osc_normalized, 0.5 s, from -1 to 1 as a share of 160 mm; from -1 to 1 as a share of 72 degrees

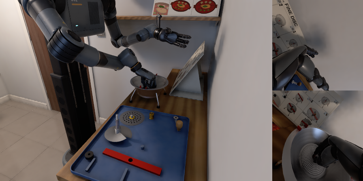R 443 96 61, 3 5 -100, 95 32 5, 5, tips 17 36 124, 25 59 125, 6 55 124, -14 43 56. L 553 179 354, 58 -79 17, -77 -48 42, 96, tips 17 13 122, 29 -106 123, 6 -107 125, -18 -107 121. Base. Camera 810 -637 467, -47 76 -45, 85 52 -1

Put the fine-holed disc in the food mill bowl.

[-0.002, -0.002, -0.025, 0.000, 0.000, 0.000, 0.80, -0.018, -0.090, 0.024, 0.006, 0.075, 0.019, 0.000, 0.023, 0.004, 0.000, 0.000, 0.000, 0.000, 0.000, 0.000, 0.000, 0.000, 0.000, -1.00, 0.000, 0.000, 0.000, 0.000, 0.000, 0.000, 0.000, 0.000, 0.000, 0.000, 0.000, 0.000, 0.000, 0.000, 0.000]
